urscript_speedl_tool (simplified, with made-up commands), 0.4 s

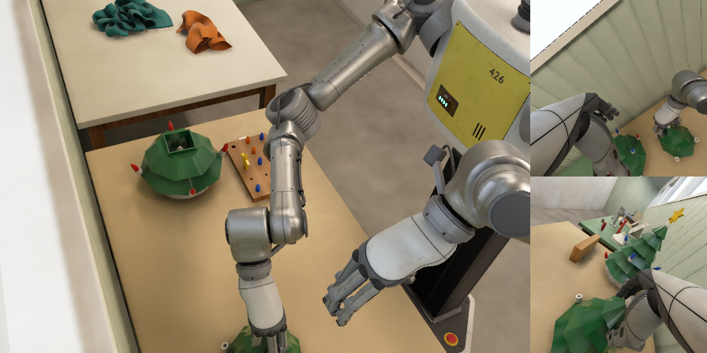R 58 931 414, -1 100 -4, 30 -4 -95, 49, tips 13 19 134, 25 85 135, 6 84 135, -11 44 68. L 184 618 348, 0 100 0, 91 0 41, 104, tips 9 10 133, 25 -112 135, 6 -113 135, -11 -113 131. Base. Camera 1059, 4 75 66, 100 -6 0

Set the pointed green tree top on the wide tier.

right: speedl(in_tool([-0.007, -0.040, -0.078, 0.01, 0.00, 0.02]), a=5)
right: rq_move(170)
right: set_thumb([0.000, 0.003, 0.000])
right: set_index([0.000, -0.003, -0.001])
right: set_middle([0.001, -0.004, 0.000])
right: set_ring([0.000, 0.003, -0.009])
left: speedl(in_tool([0.000, 0.000, 0.000, 0.00, 0.00, 0.00]), a=5)
left: rq_move(0)
left: set_thumb([0.000, 0.000, 0.000])
left: set_index([0.000, 0.000, 0.000])
left: set_middle([0.000, 0.000, 0.000])
left: set_ring([0.000, 0.000, 0.000])
set_base([0.000, 0.000, 0.000])
